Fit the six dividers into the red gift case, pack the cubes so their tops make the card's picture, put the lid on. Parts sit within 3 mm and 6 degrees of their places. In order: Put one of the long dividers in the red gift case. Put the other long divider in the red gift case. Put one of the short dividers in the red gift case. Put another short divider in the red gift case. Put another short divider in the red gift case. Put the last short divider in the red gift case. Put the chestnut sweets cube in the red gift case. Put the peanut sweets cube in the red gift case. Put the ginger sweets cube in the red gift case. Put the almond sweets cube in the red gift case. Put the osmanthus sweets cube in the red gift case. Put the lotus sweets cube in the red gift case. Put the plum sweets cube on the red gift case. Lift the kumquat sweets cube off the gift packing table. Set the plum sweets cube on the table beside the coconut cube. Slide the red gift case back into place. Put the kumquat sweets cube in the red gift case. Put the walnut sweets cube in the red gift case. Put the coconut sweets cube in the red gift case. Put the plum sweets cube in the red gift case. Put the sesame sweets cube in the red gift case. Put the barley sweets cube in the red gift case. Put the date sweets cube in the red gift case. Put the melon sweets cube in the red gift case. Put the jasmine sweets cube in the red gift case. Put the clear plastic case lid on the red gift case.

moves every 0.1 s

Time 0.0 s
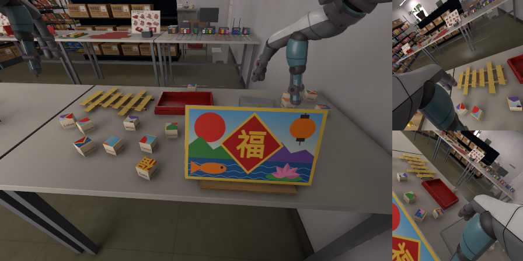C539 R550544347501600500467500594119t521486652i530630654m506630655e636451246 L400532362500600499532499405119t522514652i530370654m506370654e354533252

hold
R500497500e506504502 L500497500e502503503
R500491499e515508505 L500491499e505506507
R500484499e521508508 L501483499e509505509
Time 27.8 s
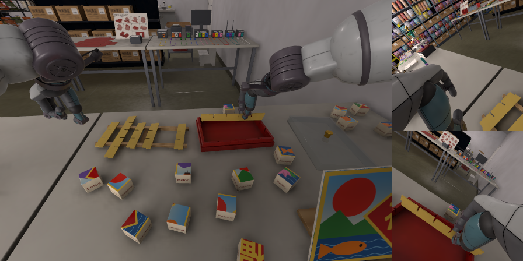C539 R547586379500600509491491599000t522550653i530568654m505567654e638485293 L400576350498600505597504475020t524470633i525414635m509445593e355516252

L444520507495481498500e496511497
L457523505497486499500e498510500
L476525503498492500500
L493520501
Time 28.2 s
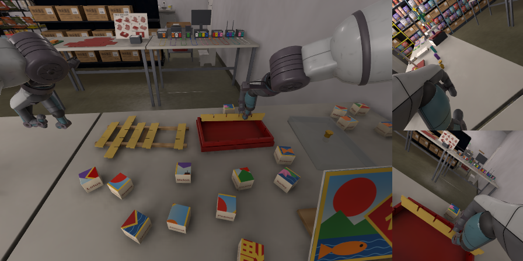C539 R547586379500600509491491599000t522550653i530568654m505567654e639485293 L383585351500600499600500495020t524470633i525414635m509445593e354520251

hold
hold
Ri499478490m502486493
hold
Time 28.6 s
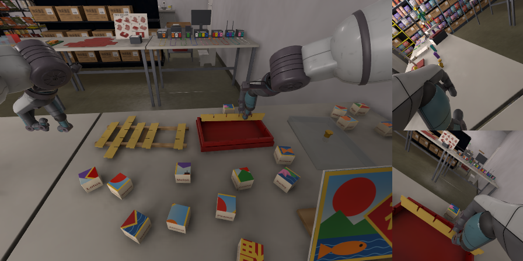C539 R547586379500600509491491599000t522550653i531567654m506567654e638485293 L382587352499600499600501496020t524470633i525414635m509445593e354521251

hold
hold
R500500501i493479489m499486492
hold
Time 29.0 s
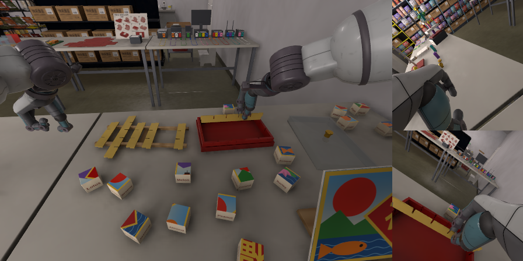C539 R547586380500600509491491599000t524550654i535566654m508567655e638484293 L383587352499600499600501496020t524470633i525414635m509445593e354521251

hold
Ri497479490
hold
hold
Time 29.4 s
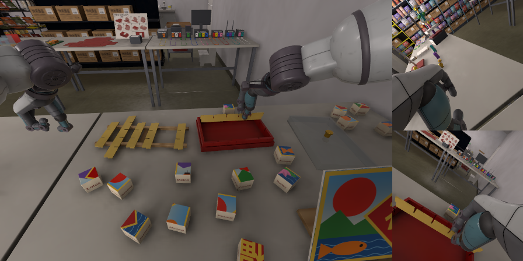C539 R547586380500600509491491599000t524550654i535566654m508567655e638484293 L383587352499600499600501495020t524470633i525414635m509445593e354521251

R498500500498498499500i494478489
R497500501497496498500
hold
Rt506534484i498479490
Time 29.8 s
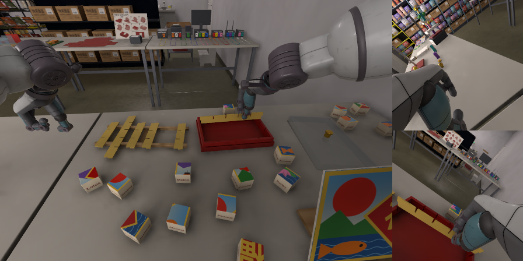C539 R546586380501600507487494599000t522550653i530567654m508567654e636482294 L383587352499600499600501495020t524470633i525414635m509445593e354521251

hold
hold
R500506500498500503500
R501512500497501506500
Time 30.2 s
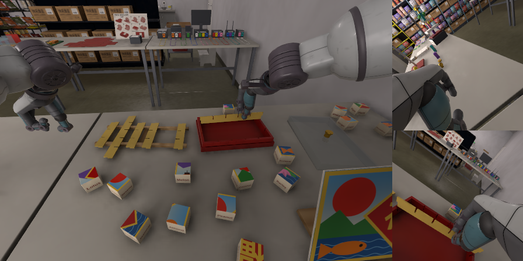C539 R546586380500600506487494599000t523550653i531567654m508567654e637483294 L383587352499600499600501495020t524470633i525414635m509445593e354521251

R503512500498501506500
R504507500
R501503500500500500500
R499503500500500498500
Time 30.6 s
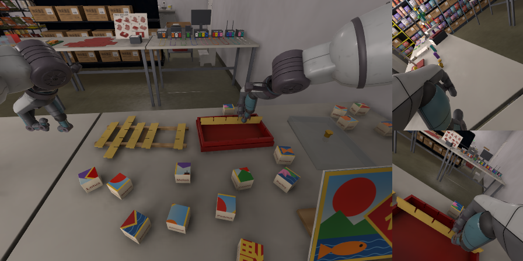C539 R547590380495600504488495599000t523550653i531567654m508567654e639487294 L383587352499600499600501495020t524470633i525414635m509445593e354521251

R498504500500500496500
R498504500501500496500 L500501500
hold
R499501500500500499500
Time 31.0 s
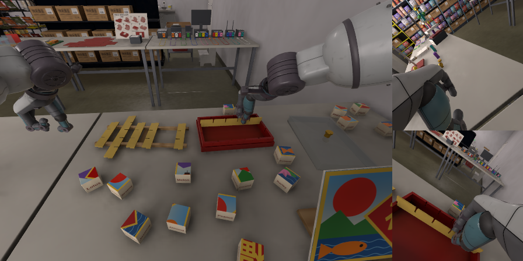C539 R546591380500600505488495599000t523550653i531567654m508567654e637485296 L383587352499600499600501495020t524470633i525414635m509445593e354521251

hold
hold
hold
Rt507534484m499486492
